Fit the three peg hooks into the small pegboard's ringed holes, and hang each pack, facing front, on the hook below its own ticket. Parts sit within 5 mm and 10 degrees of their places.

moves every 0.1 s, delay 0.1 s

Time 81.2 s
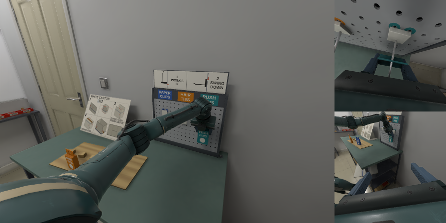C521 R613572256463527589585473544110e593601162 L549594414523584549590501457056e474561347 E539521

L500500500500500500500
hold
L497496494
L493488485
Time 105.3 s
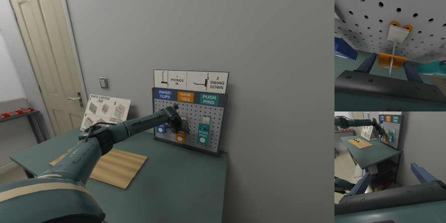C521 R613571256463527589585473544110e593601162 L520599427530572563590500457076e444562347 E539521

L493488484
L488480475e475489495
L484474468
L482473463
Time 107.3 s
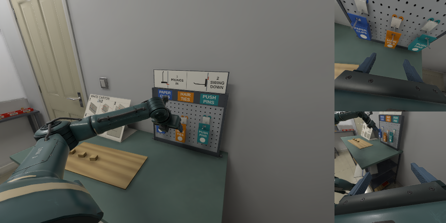C521 R613571256463527589585473544110e593601162 L507581400530572563590500457076e422555339 E539521

done
